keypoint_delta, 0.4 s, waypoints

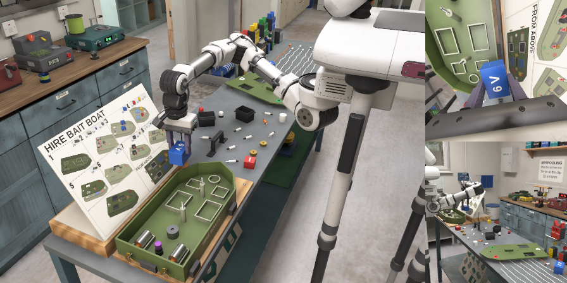R -116 629 931, 1 100 0, -94 0 35, 47. Base. Camera 790, -1 55 84, 100 2 0

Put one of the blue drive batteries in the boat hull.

R498548412489500499512499501 B500500500
